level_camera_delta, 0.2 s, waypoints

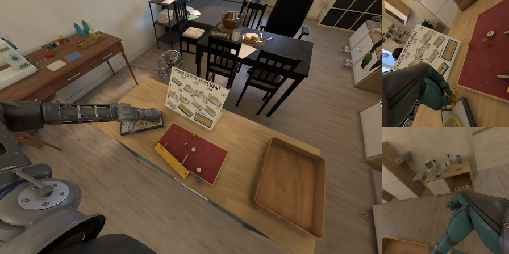R 503 494 -317, 26 57 78, 83 29 -49, 96, tips 15 -12 123, 21 106 124, 4 106 125, -13 107 122. L -220 644 437, -10 95 30, -92 3 -39, 3, tips 15 -39 124, 24 -57 125, 6 -57 125, -10 -43 55. Base. Head 36 59. Camera 787, 0 85 52, 100 0 0

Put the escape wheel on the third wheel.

R500500500 L443500513499484499497t501489496i498507498m500505498r500500500 B500500500 E500500
